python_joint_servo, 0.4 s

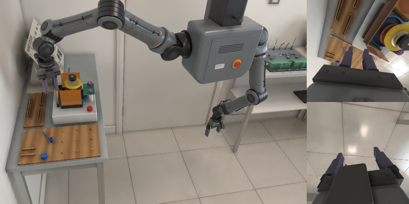R joints -22 10 -9 67 -8 -43 12, 170 -270 378, 0 0 -100, 11 -99 0, 94. L joints 16 129 -63 85 -52 40 -100, 144 771 989, -2 -1 -100, 15 -99 1, 32. Torso joints 348. Base. Camera -1006 815 1777, 71 -35 -61, -39 -92 8
right.servo_j([-0.381, 0.181, -0.164, 1.171, -0.143, -0.757, 0.205])
right.gripper.move(0.094)
left.servo_j([0.282, 2.247, -1.106, 1.490, -0.905, 0.706, -1.737])
left.gripper.move(0.032)
torso.move(0.348)
base.move(0.000, 0.000, 0.000)

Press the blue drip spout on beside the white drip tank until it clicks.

right.servo_j([-0.381, 0.181, -0.165, 1.171, -0.142, -0.757, 0.204])
left.servo_j([0.437, 2.211, -1.423, 1.418, -0.803, 0.699, -1.724])
